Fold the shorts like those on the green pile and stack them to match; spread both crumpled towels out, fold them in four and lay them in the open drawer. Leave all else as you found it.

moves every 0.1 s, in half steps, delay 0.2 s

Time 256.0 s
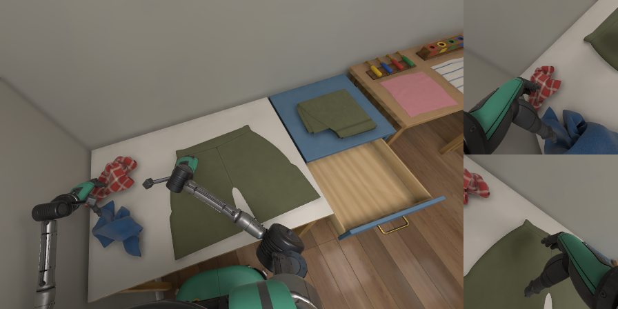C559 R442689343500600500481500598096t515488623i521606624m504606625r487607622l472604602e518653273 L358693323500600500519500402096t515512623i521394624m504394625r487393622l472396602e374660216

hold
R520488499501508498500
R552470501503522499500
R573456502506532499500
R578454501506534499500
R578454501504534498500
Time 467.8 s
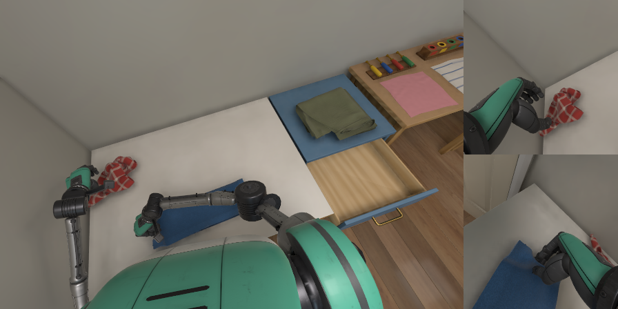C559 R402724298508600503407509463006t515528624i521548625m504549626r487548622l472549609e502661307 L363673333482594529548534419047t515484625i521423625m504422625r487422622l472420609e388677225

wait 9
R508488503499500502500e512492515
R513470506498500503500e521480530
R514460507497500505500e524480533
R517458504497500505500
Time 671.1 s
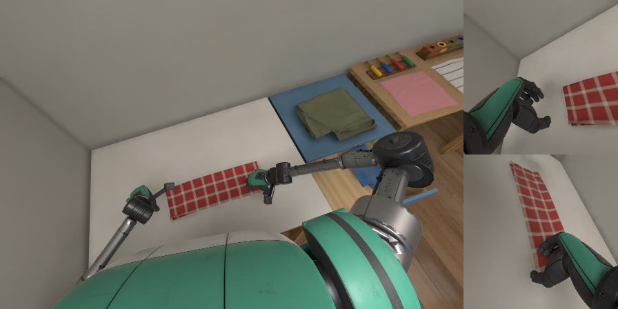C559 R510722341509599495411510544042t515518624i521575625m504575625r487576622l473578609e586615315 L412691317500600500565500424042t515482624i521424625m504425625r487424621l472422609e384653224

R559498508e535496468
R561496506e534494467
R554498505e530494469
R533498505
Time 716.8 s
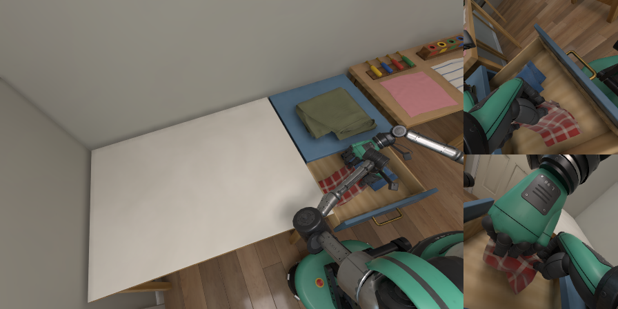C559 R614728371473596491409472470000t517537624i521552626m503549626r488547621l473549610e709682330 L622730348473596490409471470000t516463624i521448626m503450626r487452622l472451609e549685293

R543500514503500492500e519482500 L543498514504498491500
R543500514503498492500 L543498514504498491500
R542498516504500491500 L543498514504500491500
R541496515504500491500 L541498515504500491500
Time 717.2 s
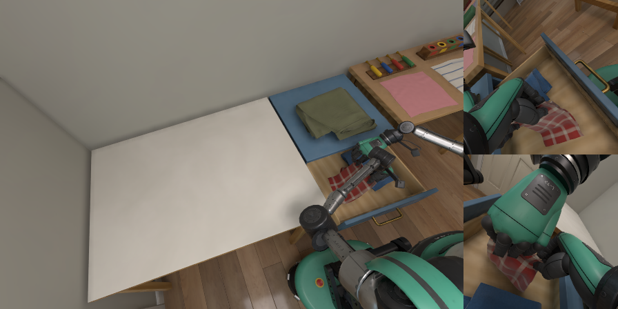C559 R624728374480598493407479470000t517537624i521552626m503549626r488547621l473549610e714678330 L632729351479598492407478469000t516463624i521448626m503450626r487452622l472451609e555686295

R536496514503500492500 L537496512504500491500
R522496507502500494500 L522496507
R508498503
L500498500
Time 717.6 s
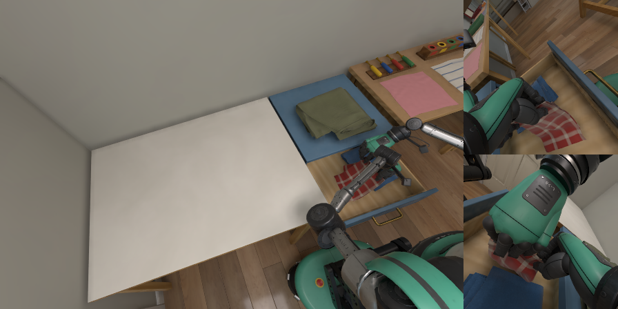C559 R633728377486599496406485469000t517537624i521552626m503549626r488547621l473549610e717675330 L641729354486599494406485469000t516463624i521448626m503450626r487452622l472451609e561686297

hold
hold
hold
hold
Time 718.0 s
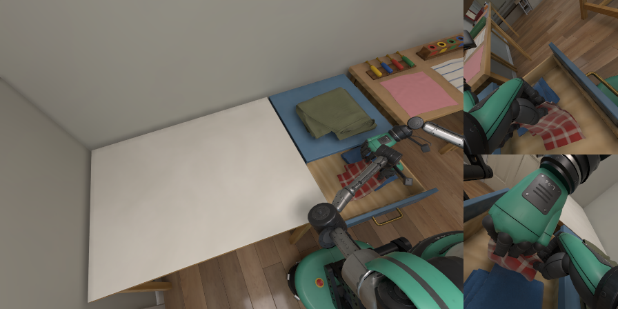C559 R634728378488599496406487469000t517537624i521552626m503549626r488547621l473549610e717675330 L642729354487599495406486469000t516463624i521448626m503450626r487452622l472451609e561686297

hold
R489486495 L489486495501500498500
R478472493501500496500 L479474491502500497500
R474466492 L473468490502500497500
R475468491501500496500 L473468490501500496500
R475470491503500495500 L475468491501500496500
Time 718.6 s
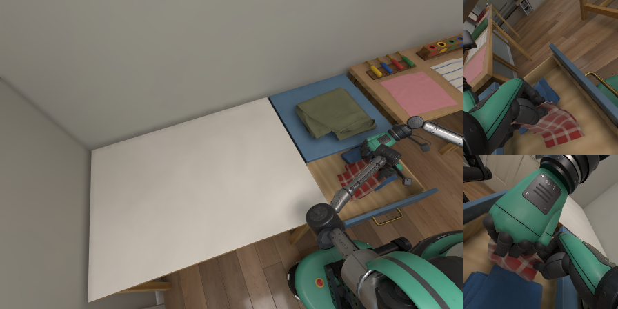C559 R632725377489599496406488469000t517537624i521552626m503549626r488547621l473549610e717674331 L640726354488599496406487469000t516463624i521448626m503450626r487452622l472451609e559686296

R477472492503500495500 L478470490502500494500
R477470492502500494500 L478472490502500494500
R477470492502500494500 L477472492502500494500
R474470492502500494500 L477472492502500494500
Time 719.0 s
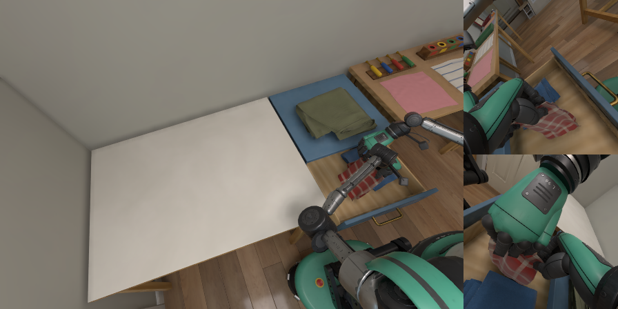C559 R626719375492600498405492469000t517537624i521552626m503549626r488547621l473549610e715673333 L634720352492600497405491469000t516463624i521448626m503450626r487452622l472451609e553686294

R477472492502500494500 L477472492502500494500
R480474494503500492500 L479474491502500494500
R483476493503500492500 L483476493502500494500
L489486495502500497500
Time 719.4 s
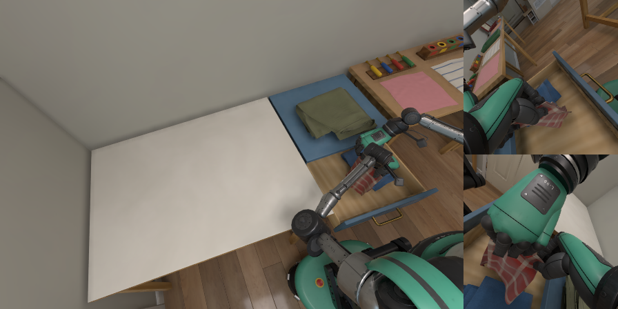C559 R621713374497600499405497469000t517537624i521552626m503549626r488547621l473549610e712672336 L629714350497600498405496469000t516463624i521447626m503450626r487452622l472451609e547686291

R497494501
hold
hold
hold
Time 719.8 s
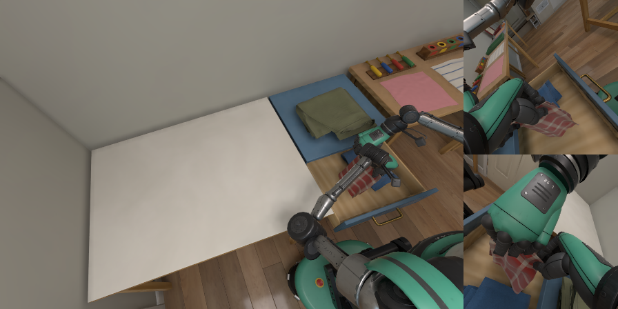C559 R619710373501600500405501469000t517537624i521552626m503549626r488547621l473549610e710671337 L627711349500600500405500469000t516463624i521447626m503450626r487452622l472451609e545686290

hold
hold
hold
hold
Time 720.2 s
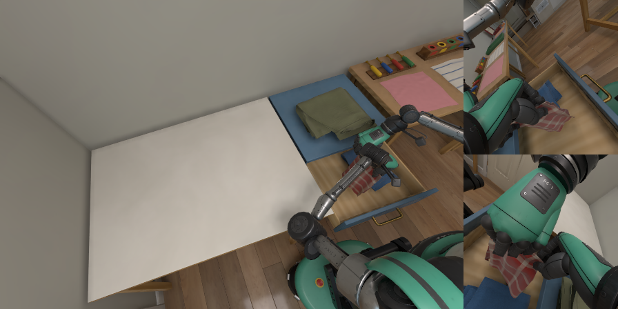C559 R619710373501600500405500469000t517537624i521552626m503549626r488547621l473549610e710671338 L627711349499600500405499469000t516463624i521447626m503450626r487452622l472451609e545686290

hold
hold
hold
hold
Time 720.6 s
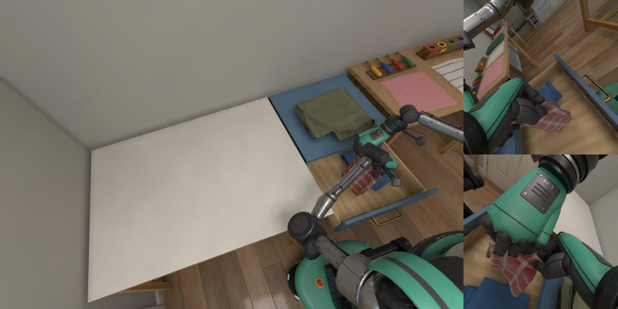C559 R619710373501600500405500469000t517537624i521552626m503549626r488547621l473549610e710671338 L627711349499600500405499469000t516463624i521447626m503450626r487452622l472451609e545686290

hold
hold
hold
hold
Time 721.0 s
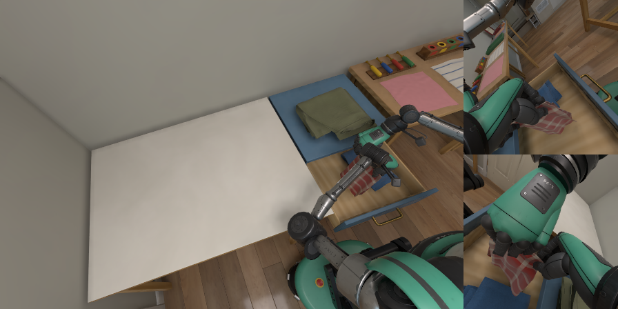C559 R619710373501600500405500469000t517537624i521552626m503549626r488547621l473549610e710671338 L627711349499600500405499469000t516463624i521447626m503450626r487452622l472451609e545686290

hold
hold
hold
hold
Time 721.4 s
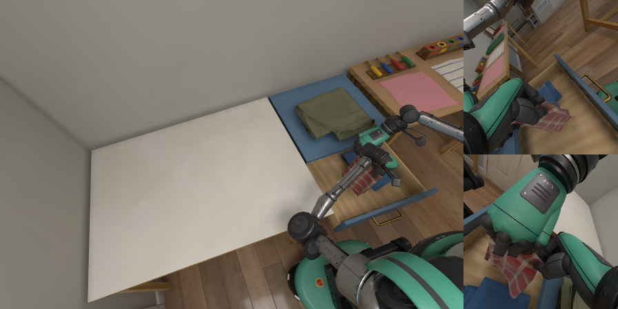C559 R619710373501600500405500469000t517537624i521552626m503549626r488547621l473549610e710671338 L627711349499600500405499469000t516463624i521447626m503450626r487452622l472451609e545686290

hold
hold
hold
hold
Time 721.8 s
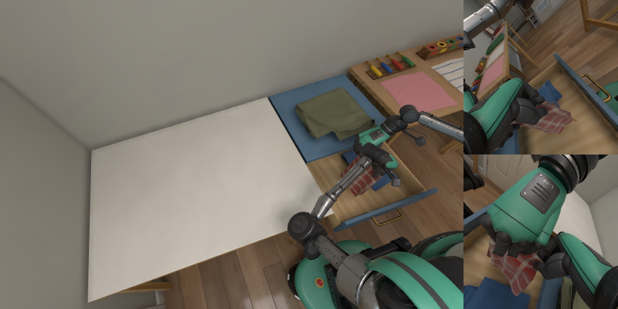C559 R619710373501600500405500469000t517537624i521552626m503549626r488547621l473549610e710671338 L627711349499600500405499469000t516463624i521447626m503450626r487452622l472451609e545686290

hold
hold
hold
hold
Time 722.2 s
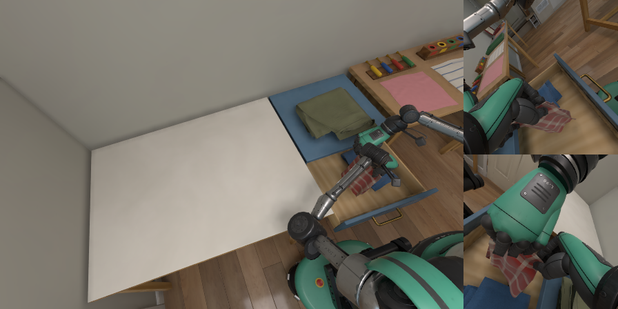C559 R619710373501600500405500469000t517537624i521552626m503549626r488547621l473549610e710671338 L627711349499600500405499469000t516463624i521447626m503450626r487452622l472451609e545686290

hold
hold
hold
R508500503 L511500502
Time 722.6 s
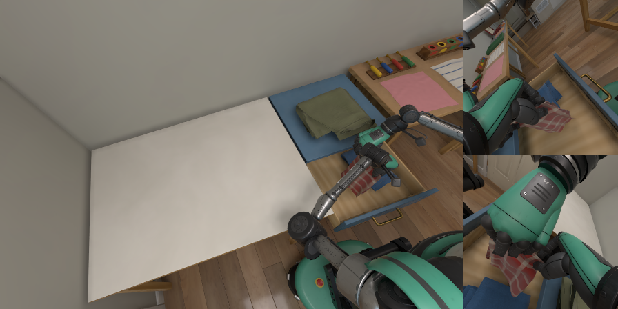C559 R619710373501600500405500469000t517537624i521552626m503549626r488547621l473549610e710671338 L627711349499600500405499469000t516463624i521447626m503450626r487452622l472451609e545686290

R518502505 L518502505
R523502508 L523502508
R523502508 L523502508
R522502507 L523500505
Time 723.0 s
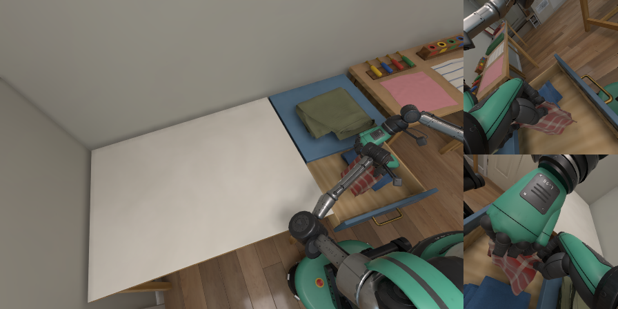C559 R621710373501600500405500469000t517537624i521552626m503549626r488547621l473549610e711671337 L629711350499600500405499469000t516463624i521447626m503450626r487452622l472451609e546686291

R522502507 L523502505
R522502507 L522502507
R522502507 L522502507
R516504505 L514504504
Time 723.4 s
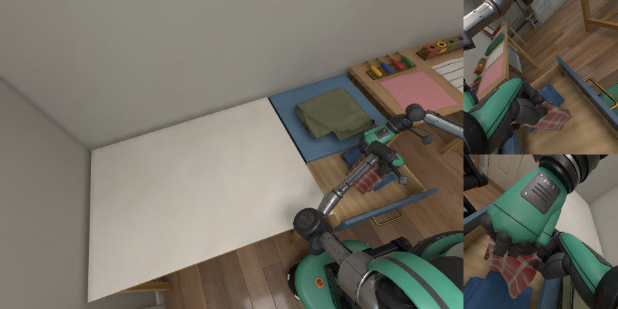C559 R626710375500600500405500469000t517537624i521552626m503549626r488547621l473549610e714670336 L634711352499600500405499469000t516463624i521447626m503450626r487452622l472451609e550685293

R506508502 L506508502
R502512501 L503512499
R500512500 L501512498499498497500
R494514498502500497500e496498507 L495514497501500496500
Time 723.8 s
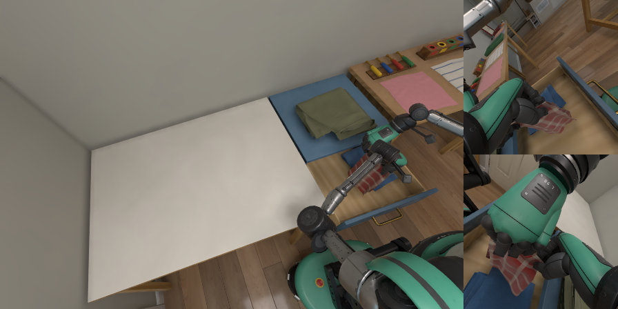C559 R629711376500600500405500469000t517537624i521552626m503549626r488547621l473549610e715670335 L637713353499600500405499469000t516463624i521447626m503450626r487452622l472451609e553685294

R486516496503500492500 L484516495503500492500e478510483
R478514493503500492500 L477516492
R472512491503500495500 L473514490503500495500
R470514487502498497500 L472514489502500494500
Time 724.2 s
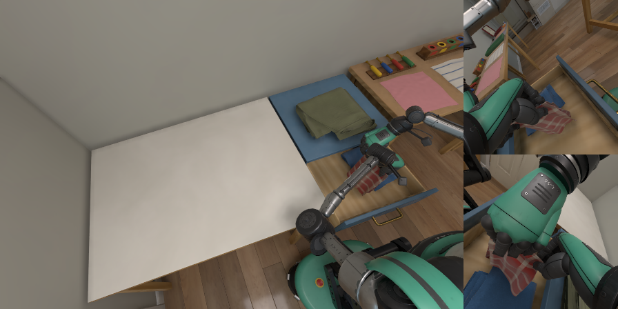C559 R628715376503600501405503469000t517537624i521552626m503549626r488547621l473549610e714670336 L636716352502600500405502469000t516463624i521447626m503450626r487452622l472451609e551687292

R472512489502500497500 L472514489
R471514490502500497500 L472514489502500497500
R471516490 L469516489
R469518489501500498500 L469518489499500497500
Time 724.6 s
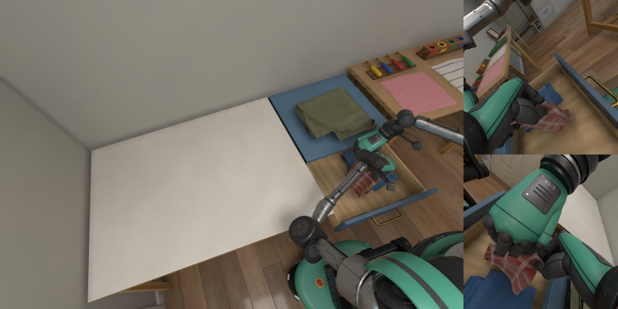C559 R622718374507600502405507469000t517537624i521552626m503549626r488547621l473549610e710672337 L630719350506600501405506469000t516463624i521447626m503450626r487452622l472451609e545689287

R469518489499500497500 L470520487
R472518491 L473518490
R477518492 L477518492
R479520491501500503500 L479520491
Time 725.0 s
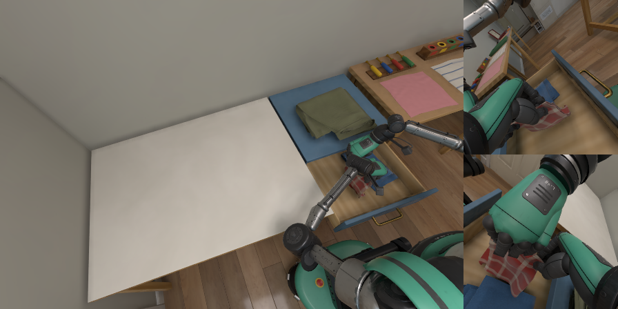C559 R616722372509600502405509469000t517537624i521552626m503549626r488547621l473549610e705674338 L624723348508600502405508469000t516463624i521447626m503450626r487452622l472451609e540690281

R479520491 L479520491501500503500
R478518493 L479518491
R478518493 L478518493
L486512496
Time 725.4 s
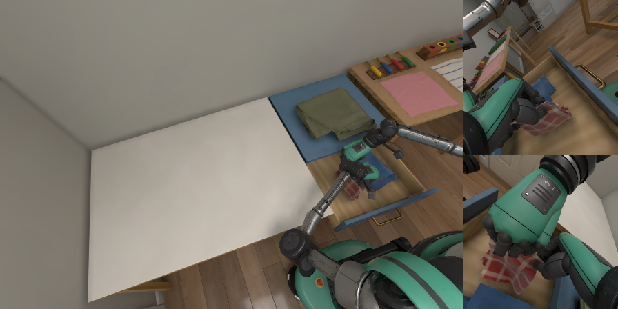C559 R611726370508600502405508469000t517537624i521552626m503549626r488547621l473549610e701676338 L619727347507600502405508469000t516463624i521447626m503450626r487452622l472451609e537691278

R497504498
hold
R500500500499500502500
R500498500
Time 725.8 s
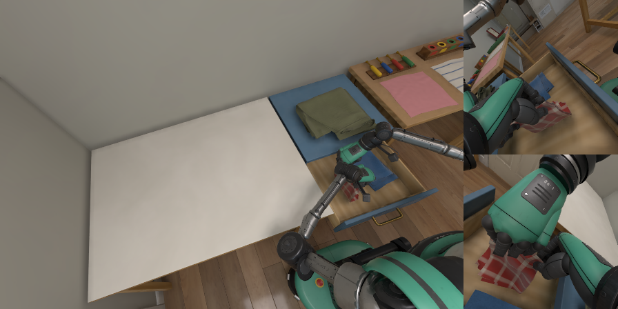C559 R608729369508600503405508469000t517537624i521552626m503549626r488547621l473549610e699677338 L616730346507600502405507469000t516463624i521447626m503450626r487452622l472451609e536691275

hold
hold
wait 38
R509498504501500498500 L511498502
R522498507 L520498506
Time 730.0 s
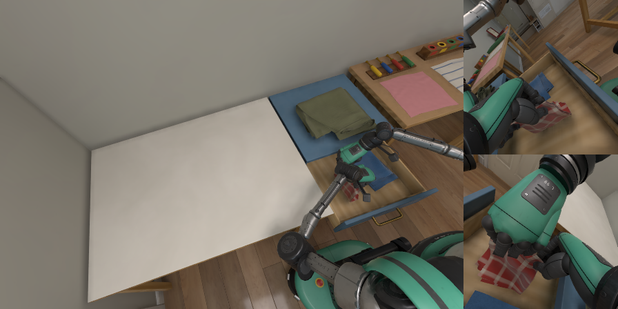C559 R608729369507600502405507469000t517537624i521552626m503549626r488547621l473549610e699678338 L616730346507600502405507469000t516463624i521447626m503450626r487452622l472451609e536691276

R527496510501500498500 L525496509501500498500
R527498510 L526496508
R525498509499500497500 L526496508501500498500
R526498508501500496500 L524498506499500497500
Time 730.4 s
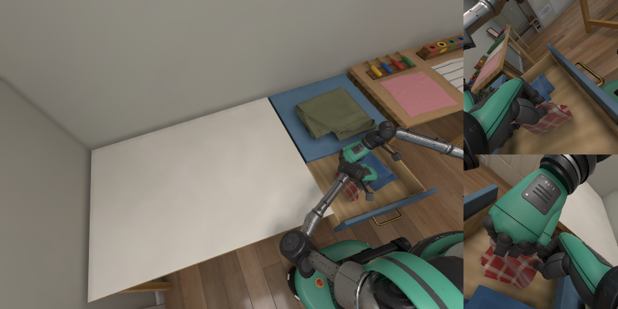C559 R611728370508600503405508469000t517537624i521552626m503549626r488547621l473549610e701677338 L619729347507600502405508469000t516463624i521447626m503450626r487452622l472451609e538692277

R523496508 L524498506501500496500
R522496507501500498500 L524498506
R516498505 L516498505
hold
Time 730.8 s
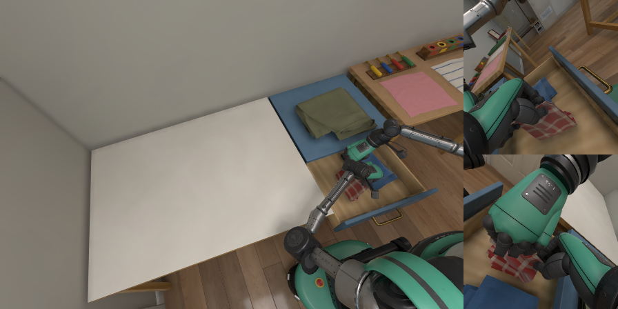C559 R617728372510599503406510469000t517537624i521552626m503549626r488547621l473549610e704676337 L625729349509600502405510469000t516463624i521447626m503450626r487452622l472451609e542692280

hold
hold
hold
hold
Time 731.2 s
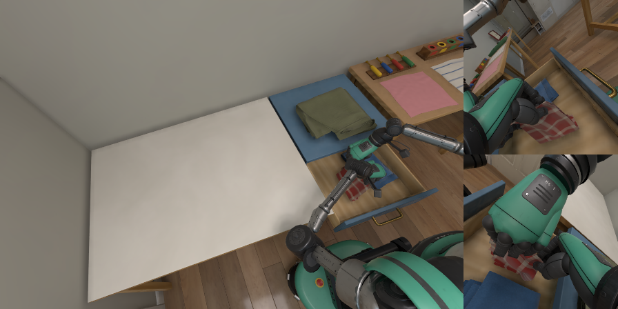C559 R619728373510599503406511469000t517537624i521552626m503549626r488547621l473549610e706675337 L627729349510600503405510469000t516463624i521447626m503450626r487452622l472451609e543693281

hold
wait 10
R506484502 L504486501
R509470504499500502500 L511470502501498503500
R513464506 L512462503499500504500
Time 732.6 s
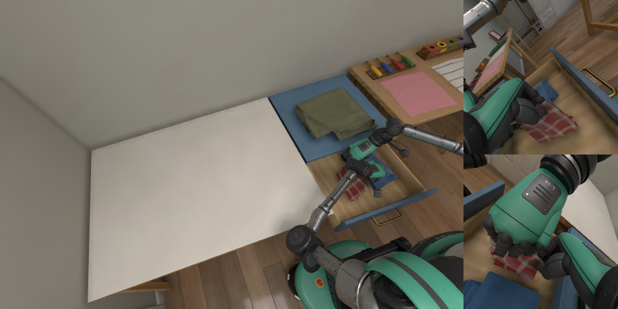C559 R619728373510599503406511469000t517537624i521552626m503549626r488547621l473549610e706675337 L627728349510600502405510469000t516463624i521447626m503450626r487452622l472451609e543693281

R514464504498500503500 L512464503
R512464503499500504500 L512464503499500502500
R511466505e515482503 L514464504498498503500
R514470504498500503500 L517470504498500503500
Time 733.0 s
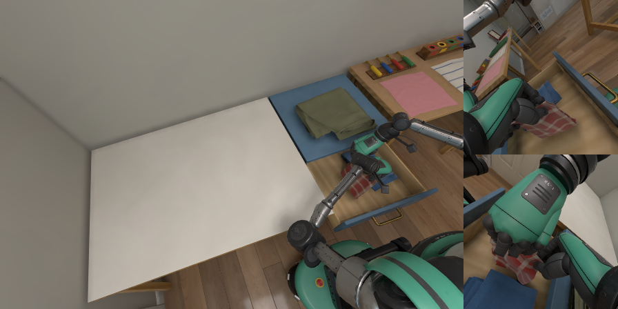C559 R621720374508600503405508469000t517537624i521552626m503549626r488547621l473549610e708673337 L629721350508600502405508469000t516463624i521447626m503450626r487452622l472451609e544691284

R517472507498500503500 L518474505499500504500
R519476508498500503500 L518476505499500504500
R517476507497500505500 L518474505499500504500
R519476508 L517476507498500503500
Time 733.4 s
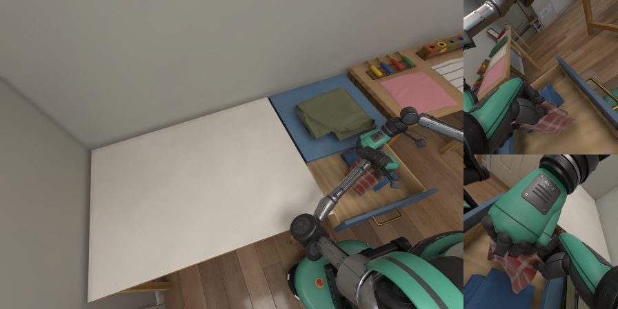C559 R625714374506600502405506469000t517537624i521552626m503549626r488547621l473549610e711670337 L633715351505600501405505468000t516463624i521447626m503450626r487452622l472451609e547688289

R517478507499500504500 L517476507498500503500
R516486505 L517484504
R516496505499500502500 L515496503501500503500
R514500504 L514500504501500503500
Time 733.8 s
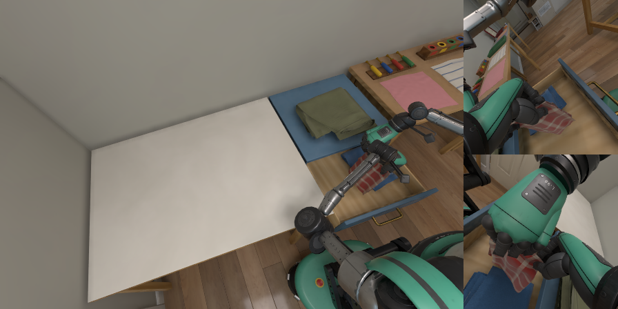C559 R628709376502600501405502469000t517537624i521552626m503549626r488547621l473549610e714668336 L636710353502600500405502468000t516463624i521447626m503450626r487452622l472451609e551685294

R513500506499500502500 L514500504
R513500506 L512502503499500502500
R513502506 L512502503
R508502503 L509502501
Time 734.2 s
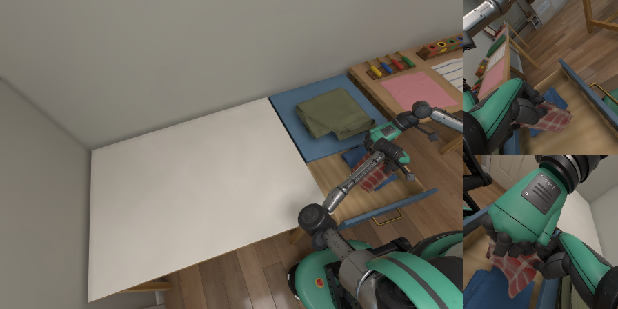C559 R631709377501600500405501469000t517537624i521552626m503549626r488547621l473549610e716668335 L639710354500600500405500468000t516463624i521447626m503450626r487452622l472451609e553684296

R504504501 L504504501
R503504499 L503504499
R502504501 L503504499
hold
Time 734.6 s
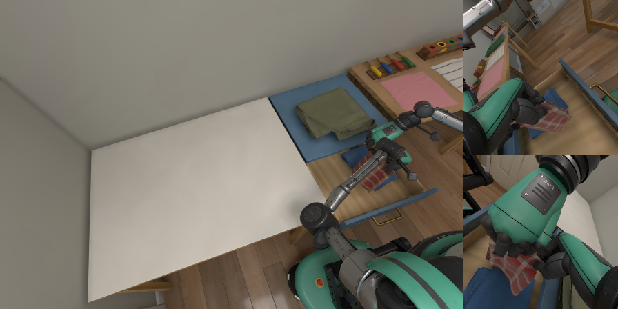C559 R633710377501600500405501469000t517537624i521552626m503549626r488547621l473549610e717668335 L641711354500600500405500469000t516463624i521447626m503450626r487452622l472451609e555684297

hold
hold
hold
hold
